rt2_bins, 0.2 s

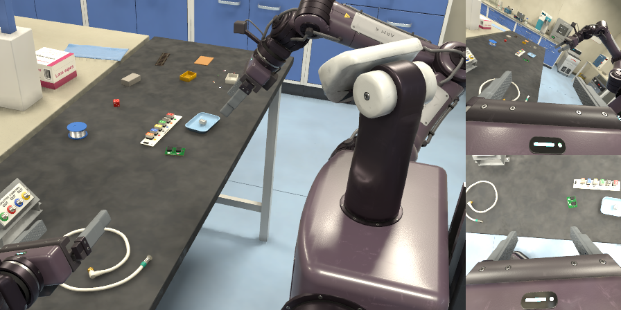R 388 -465 222, 56 14 -81, 15 -99 -6, 94. L 479 52 244, 3 -100 -7, -93 -5 37, 110. Camera 65 620 801, 23 -81 -54, -95 -30 3

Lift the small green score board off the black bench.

0 145 119 118 139 149 94 37 128 128 128 128 128 128 0
